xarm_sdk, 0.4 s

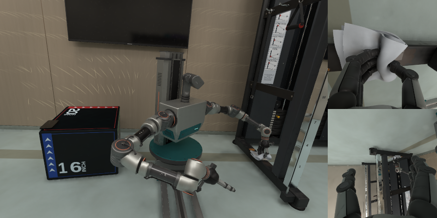R 504 -248 359, 19 80 -57, -97 23 0, 126, tips 0 -76 145, 23 74 147, 0 74 147, -23 74 147. L 503 673 123, 16 -14 -98, 73 -65 21, 16, tips 0 17 145, 23 -14 146, 0 -16 147, -23 -14 147. Base. Camera 788 -987 944, -66 69 -29, 71 71 6
right.set_servo_cartesian([503.9, -248.3, 358.9, -179.6, 55.2, -102.7])
right.set_gripper_position(850)
right.move_thumb(0.0, -75.5, 145.0)
right.move_index(23.0, 73.8, 146.7)
right.move_middle(0.0, 73.8, 146.7)
right.move_ring(-23.0, 73.8, 146.7)
left.set_servo_cartesian([503.5, 672.6, 123.1, 168.0, -0.1, 48.6])
left.set_gripper_position(106)
left.move_thumb(0.0, 16.9, 145.4)
left.move_index(23.0, -14.2, 146.5)
left.move_middle(0.0, -16.5, 146.8)
left.move_ring(-23.0, -13.9, 146.5)
base.move(0.0, 0.0, 0.0)

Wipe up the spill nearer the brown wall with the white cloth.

right.set_servo_cartesian([504.0, -248.2, 358.9, -179.6, 55.2, -102.7])
right.move_thumb(0.0, -75.3, 145.1)
right.move_index(23.0, 73.6, 146.8)
right.move_middle(0.0, 73.6, 146.8)
right.move_ring(-23.0, 73.6, 146.8)
left.set_servo_cartesian([442.3, 723.3, 122.0, 169.9, -0.1, 48.6])
left.set_gripper_position(86)
left.move_thumb(0.0, 14.2, 145.2)
left.move_index(23.0, -13.7, 145.7)
left.move_middle(0.0, -15.9, 146.2)
left.move_ring(-23.0, -14.4, 146.8)
